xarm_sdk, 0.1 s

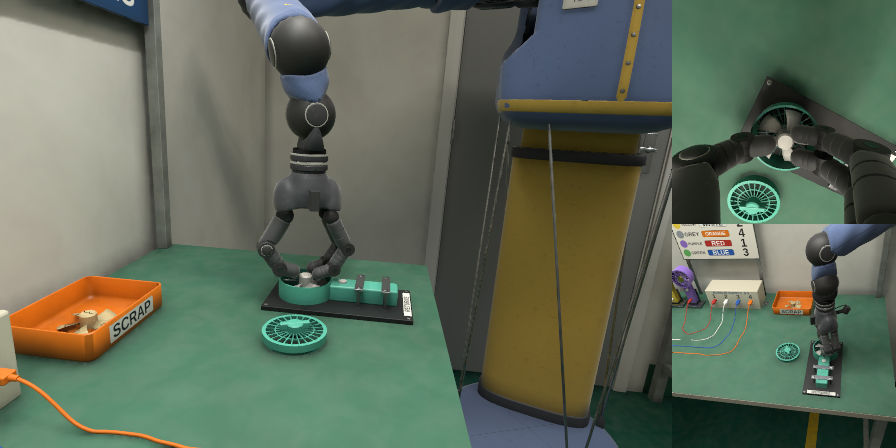R 677 -399 42, 0 0 -100, -70 72 -1, 16, tips 0 -21 158, 15 17 160, -15 19 160. Base. Camera 1256 -57 304, -87 -43 -25, -46 89 5
arm.set_servo_cartesian([677.1, -399.4, 42.2, -179.6, 0.0, -135.7])
arm.set_gripper_position(90)
arm.move_thumb(0.0, -20.8, 158.5)
arm.move_index(15.2, 16.6, 160.5)
arm.move_middle(-15.2, 19.0, 160.4)
base.move(0.0, 0.0, 0.0)

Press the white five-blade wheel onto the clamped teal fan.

arm.set_servo_cartesian([684.7, -395.6, 60.4, -179.5, -0.3, -130.7])
arm.set_gripper_position(148)
arm.move_thumb(0.0, -24.5, 158.5)
arm.move_index(15.2, 24.0, 159.6)
arm.move_middle(-15.2, 23.8, 159.9)
